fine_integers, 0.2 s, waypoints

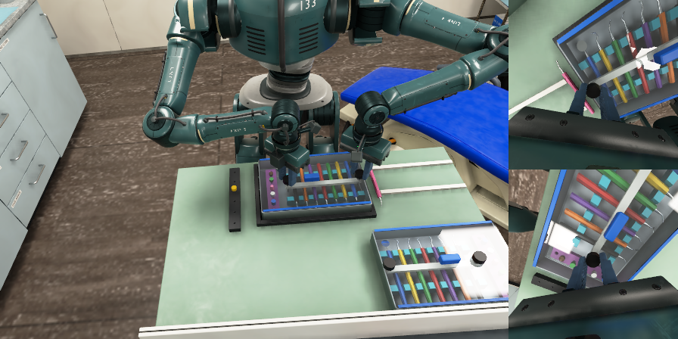R 333 10 912, -1 0 -100, 66 75 0, 24. L 312 201 912, -1 0 -100, -59 -81 0, 24. Base. Camera 995 27 1647, -68 -11 -72, -7 99 -8
33301,1003,91172,-11069,-29305,-20,2408,31241,20109,91247,-29854,9756,99,2406,0,0,0

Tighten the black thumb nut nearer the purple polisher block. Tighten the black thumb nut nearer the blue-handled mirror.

33291,1018,91172,-11185,-29265,-15,10,31188,20184,91256,-29854,9756,98,3906,-1,4,1
